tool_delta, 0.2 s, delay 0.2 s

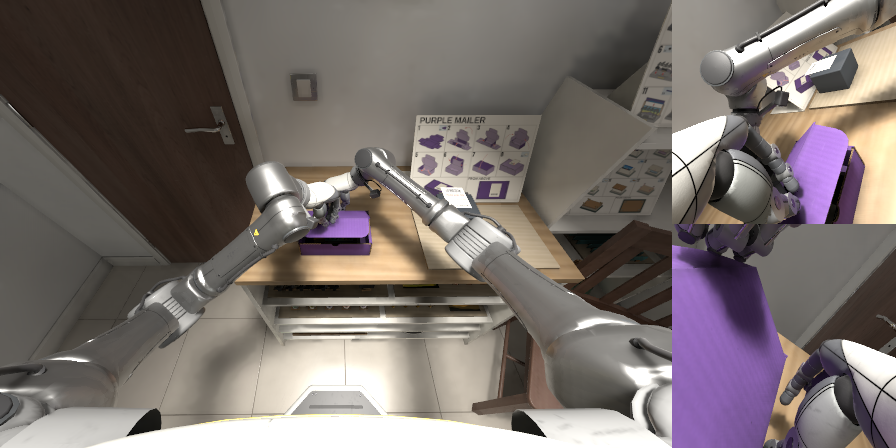R -18 598 565, -17 98 1, -98 -17 4, 24, tips 14 23 134, 16 79 136, 7 47 80, -11 44 71. L -21 487 420, 6 99 8, -64 10 -76, 2, tips 17 -41 135, 24 -60 135, 7 -60 135, -11 -61 132. Base. Head 0 50. Camera 1471, 0 77 64, 100 0 0

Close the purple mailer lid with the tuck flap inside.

R501500500500500500499t500500500i500500500m500500500r500499500 L502499502507500500506t499504500i500495500m500495500r500496500 B500500500 E501500
